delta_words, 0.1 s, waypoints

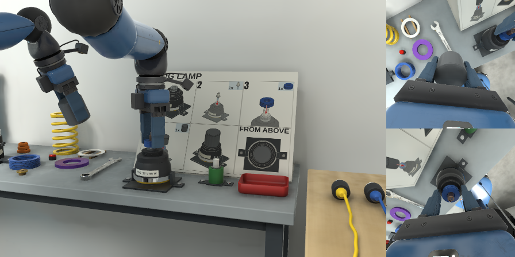R -97 178 871, 0 100 0, 49 0 -87, 50. L -290 116 917, 27 91 32, 61 9 -78, 59. Camera 1045, 0 17 99, 100 0 0

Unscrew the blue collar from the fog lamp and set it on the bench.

R right 0 cw 27 L right 0 tipaway 0 close 10
